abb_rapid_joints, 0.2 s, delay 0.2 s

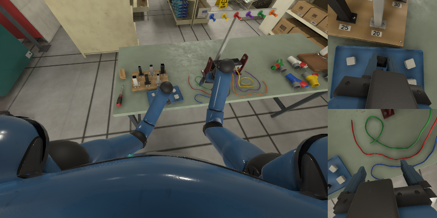R joints 7 28 102 2 -111 -5, 623 -270 119, 34 0 -94, 0 -100 0, 94. L joints -26 19 95 -20 -85 33, 617 38 36, 57 11 -82, 19 -98 0, 29. Torso joints 589. Camera 95 4 697, 48 3 -88, 6 -100 0
T_ROB_R: MoveAbsJ [6.6,28.4,102.0,2.2,-110.8,-5.2], vmax, fine, tool0;
T_ROB_R: g_MoveTo 94.0;
T_ROB_L: MoveAbsJ [-26.2,18.9,95.4,-20.4,-85.3,33.4], vmax, fine, tool0;
T_ROB_L: g_MoveTo 28.8;
Set_torso [588.9];

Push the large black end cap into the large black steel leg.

T_ROB_L: MoveAbsJ [-25.7,22.7,98.6,-20.1,-91.7,30.6], vmax, fine, tool0;
T_ROB_L: g_MoveTo 0.0;
